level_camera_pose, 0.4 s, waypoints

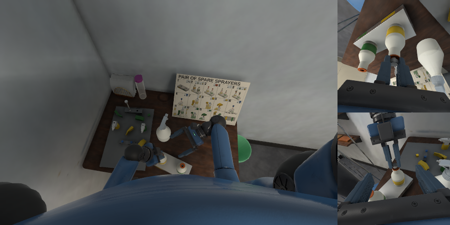R 40 779 233, -83 43 -35, -38 1 93, 94. L -43 832 199, 42 89 18, -35 -3 93, 18. Base. Camera 990, 0 88 47, 100 0 0
R510695308417543465462501593094 L489708300542589518465497593018 B500500500

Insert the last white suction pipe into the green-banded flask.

R510695308417544466462501593094 L489708300542589518465498594028
